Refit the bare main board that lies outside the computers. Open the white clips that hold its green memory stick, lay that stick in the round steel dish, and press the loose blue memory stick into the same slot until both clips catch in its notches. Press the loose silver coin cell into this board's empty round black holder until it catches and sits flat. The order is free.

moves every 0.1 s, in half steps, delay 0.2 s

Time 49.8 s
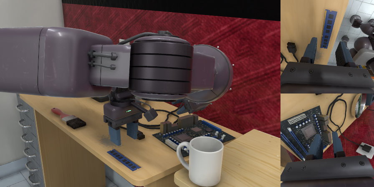C520 R528588470464571561464429561025e507531368 L486604445500600500422500438046e435560514

R500500500
hold
L501500502
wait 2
L488518514
L476536528
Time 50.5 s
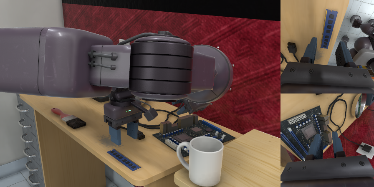C520 R528588470464571561464429561025e507531368 L487604445500600500422500438046e435560514

L469548539
L469550539
L474550532
L481546525
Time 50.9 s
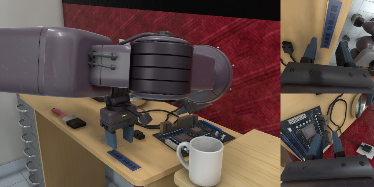C520 R528588470464571561464429561025e507531368 L482611450500600500422500438046e432564520

L490538513
L495530504
L500516500
hold
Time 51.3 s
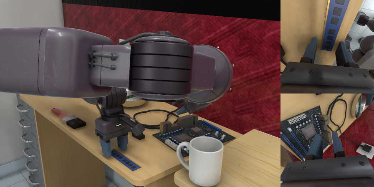C520 R528588470464571561464429561025e507531368 L478621456500600500422500438046e428570526

L500508500
hold
hold
L500504500
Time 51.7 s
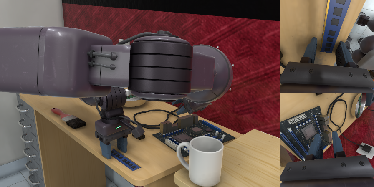C520 R528588470464571561464429561025e507531368 L478622456500600499422499438046e427570526

L500502500502500499479
L500500500
hold
hold
hold
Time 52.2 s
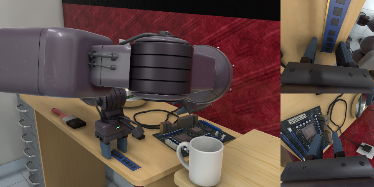C520 R528588470464571561464429561025e507531368 L478622456500600500422500438046e428570526

hold
L501496502
L501478502
L500456500500500500495
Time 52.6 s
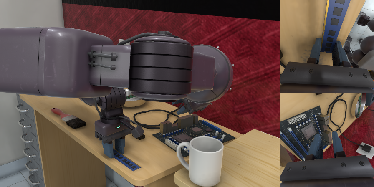C520 R528588470464571561464429561025e507531368 L478622456500600500422500438029e428570526

L500440500500498500500
L498436501497494502500
L496440508488480504500e495496519
L497450515478466504500
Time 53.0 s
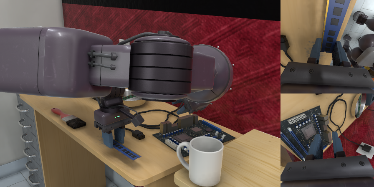C520 R528588470464571561464429561025e507531368 L478611456500600500423500437029e429566527

L496460521474458505500
L496464521471454505500
L495466519469452506500
L496466521469452506500
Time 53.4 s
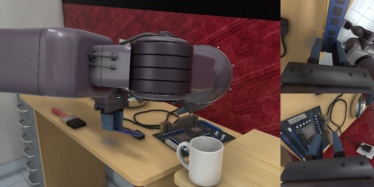C520 R529588470464571561464429561025e507531368 L477601459499599483442486420029e426567533

L499466521471454505500
L499466521471454505500
L497466522471454505500
R496500498 L497466522471454505500
